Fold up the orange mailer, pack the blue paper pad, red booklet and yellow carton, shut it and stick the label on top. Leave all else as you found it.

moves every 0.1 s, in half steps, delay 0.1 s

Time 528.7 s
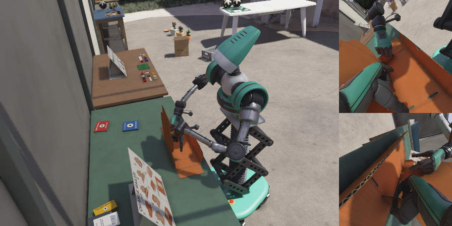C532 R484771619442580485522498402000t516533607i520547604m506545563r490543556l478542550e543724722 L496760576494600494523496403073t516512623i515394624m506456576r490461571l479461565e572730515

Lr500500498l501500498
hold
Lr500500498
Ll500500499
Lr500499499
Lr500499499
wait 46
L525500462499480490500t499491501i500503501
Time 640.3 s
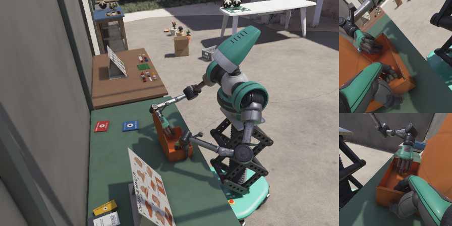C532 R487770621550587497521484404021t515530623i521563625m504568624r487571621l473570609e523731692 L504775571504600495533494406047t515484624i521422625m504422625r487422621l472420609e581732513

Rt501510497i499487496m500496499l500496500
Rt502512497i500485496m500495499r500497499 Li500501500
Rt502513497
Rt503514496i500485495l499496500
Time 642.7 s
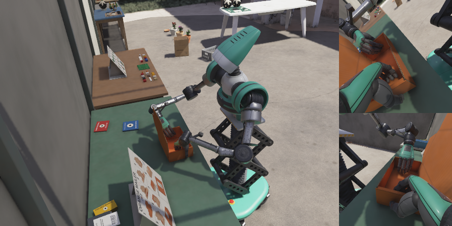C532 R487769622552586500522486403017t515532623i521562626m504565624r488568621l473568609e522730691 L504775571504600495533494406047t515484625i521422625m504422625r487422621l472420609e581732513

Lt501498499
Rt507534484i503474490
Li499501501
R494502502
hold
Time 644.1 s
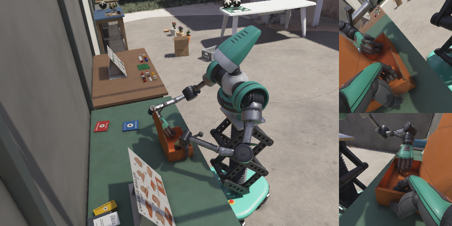C532 R487769622557583501522486403017t515531623i523560626m504564624r487567622l473568609e520730688 L504775571504600494533493406047t515484625i521422626m504422625r487422621l472420609e581732513

Rt503522493i498484494l500498500
R502530502
Rt502522493r500498500
hold
Rt503526490i498482493m500495498 Lt501498499
R500524506498506496500t504534484i497477490m500492497r500496499l499497500 Li501500500
R501520508490510499500t505536484r500495499 Li501500500m501496503
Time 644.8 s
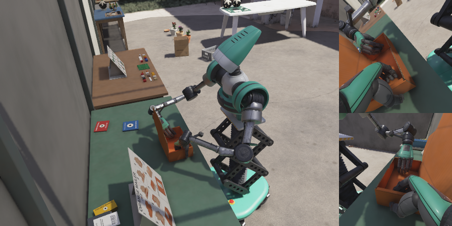C532 R488770621556583501521486403017t515530624i522560626m504564624r488567621l473568609e520730688 L504775571504600494533493406047t515484625i521422625m504422625r487422621l472420609e581732513

R499514510484510501500m500491497
R499508512484510501500i490479491l499496499
R501502512482512503500 Li499500500
R497500512480514503500
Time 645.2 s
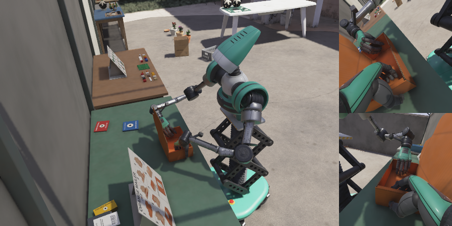C532 R487770622553584490518478404014t517531623i529558626m504562624r488565621l473567609e524732693 L504775571504600495533494406047t515484624i522422625m505421625r487422621l472420609e581732513

R495502510486512503500i496477490r500496499l502497500 Lt500498500m499496503
Lm499497503
R490504505494510498500i499476489l502497500
R490504505i503473488l500498500
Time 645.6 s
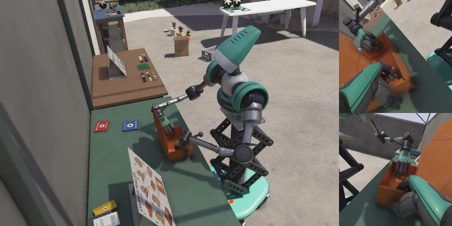C532 R488769623550585483516471406014t514532623i516560626m504562624r487565621l472567609e527733695 L504775571504600495533494406047t515484624i521422625m504421625r487422621l472420609e581732513

Lm500498503
Ri499476489l498498500
Rt503534484i498478490 Li500501500
hold
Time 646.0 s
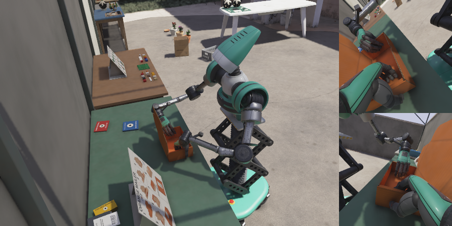C532 R488769622550585482516471406014t516532623i523559626m504562624r487564621l473568609e527733696 L504775571504600495533494406047t515484624i521422625m504421625r487422621l472420609e581732513

R492502507496508498500
R492502507492510505500i503473487l499497500 Lm500498503
R494502506491510513500 Lm500499503
R497500508489510519500i502474488l500496500 Lt500499500
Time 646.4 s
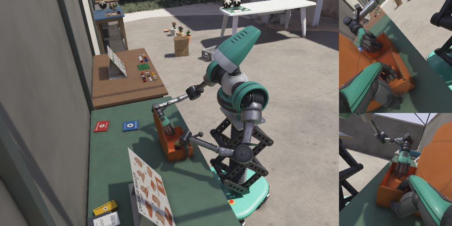C532 R488769623548585481516470406014t514532623i517559626m504562624r487564621l470568609e528734697 L504775571504600495533494406047t515484624i521422625m504421625r487422621l472420609e581732513

R499498508487508521500i499477490l501496500
R501496508487508519500 Lt500498501
R500496506487506519500t502531485i498478490r500497499l501496500e526500532
Ri495483492l501496500
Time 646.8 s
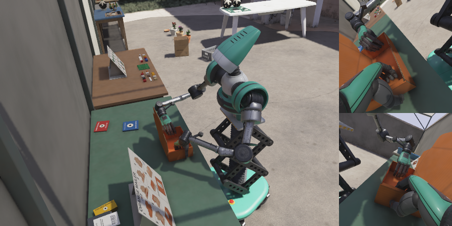C532 R488769623535590474517466407010t517534623i525558626m504561624r487563621l470566609e533735702 L504775571504600495533494406047t515485624i521423625m504422625r487422621l472420609e581732513

R498496502t500532485i496477491m500491497
Rt503532485i500472488l502495499
Ri498474489 Lt501498499m499499503
Li499499500
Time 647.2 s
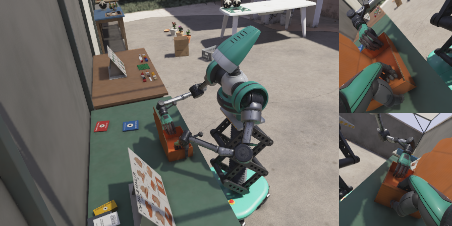C532 R489769623531591471518465408009t514535623i521558626m503560624r487563621l470565610e535734704 L504775571504600495533494406047t515484625i521423625m504422625r487422621l472420609e581732513

R494498502498502502500t502533484i497478490m501493497
Li499499501
Li500499501
Lt501497500
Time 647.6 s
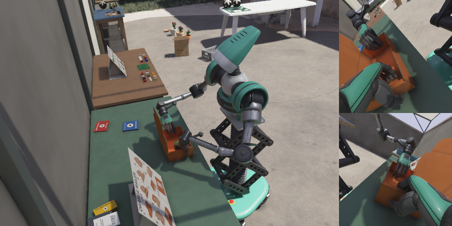C532 R489769624530591471518465408008t515535623i521557626m504559624r487562621l470564609e535734704 L504775571504600495533494406047t515485624i520423625m504422625r487422621l472420609e581732513

Rt501532484i498477489 Lm499499503
hold
R496498502494504506500
R498498506493504513500 Lt500497500
R501498508491504517500i497478490r499500500l503496499 Li501498500
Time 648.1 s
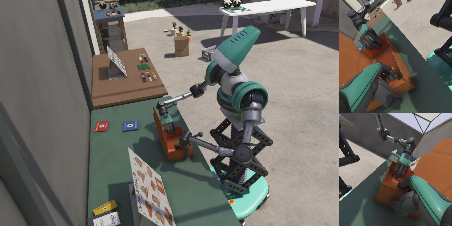C532 R489769624527591470519464409007t515536623i522556626m504559624r487561621l470564609e535734705 L504775571504600495533494406047t515484624i520423626m504422625r487422621l472420609e581732513

R501498508491504517500
R499498508493502511500
Rt500530485i496479491r501497499l501497500 Lm499500503
hold
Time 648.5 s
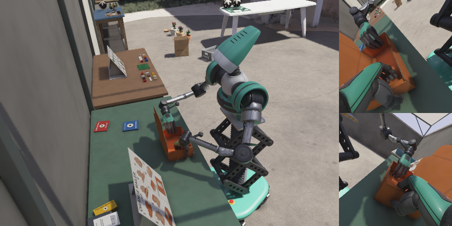C532 R489769624520592466521463410006t515537623i523556626m504559624r486562621l471564609e539735708 L504775571504600495533494406047t515484625i521422626m504421625r487422621l472420609e581732513

hold
Rt499530485i494482492r501498500l501496499 Lt501498499i500499499
hold
Ri495480491l501495499 Lm498501502
Ri499475488r500497499l503496499
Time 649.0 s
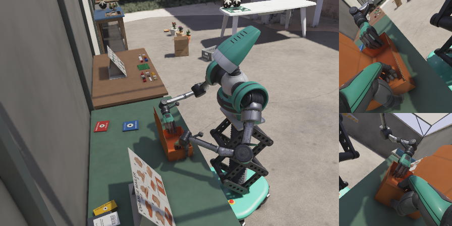C532 R490769624520592467521463410006t514537623i520557626m504559624r488561621l470564609e539735708 L504775571504600495533494406048t515484624i521422625m504421625r487422621l472420609e581732513

Rt501529486i500474487 Li500501501
R494498504492504507500 Lt501498500m499501503
R494498506491504513500i498477489l504497499
R495498508489502515500t500531485i498476490m501493497r500497499l501497500
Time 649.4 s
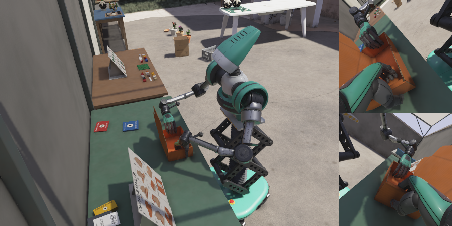C532 R490769624518592466521462410005t514537623i521556626m504558624r487560621l470564609e540735709 L504775572504600495532494406048t515484624i521422625m504422625r487422621l472420609e581732513

R495498508489502515500
Lt501497501
Rl502496499 Li500501500
hold
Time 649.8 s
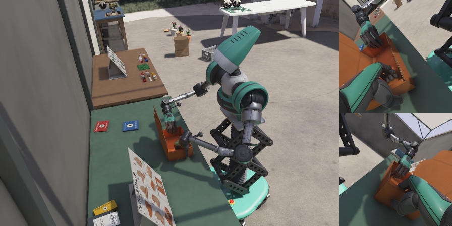C532 R490769624511592463523462411005t514537623i520556626m505557624r487560621l470564610e542735710 L504775571504600495533494406048t515484624i521422626m504421625r487422621l472420609e581732513

Lt501498500i500502500
Lm499502503
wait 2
R494500506500502494500
R492500505507502483500
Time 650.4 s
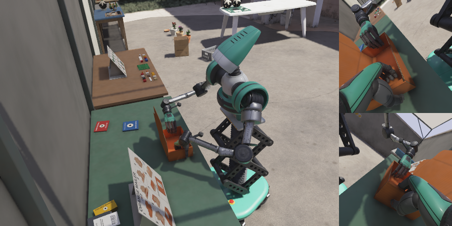C532 R490769624512593464523462410005t514537623i520556626m505557624r487560621l471564609e542735710 L504775572504600495532494406048t515484625i521422626m504422625r487422621l472420609e581732513

R492502503511500479500i498475488m500493496 Lm500502502
R490502503512500477500 Lt501498499
R490504501512500475500
R490504501514498475500i496477490 Li499502499
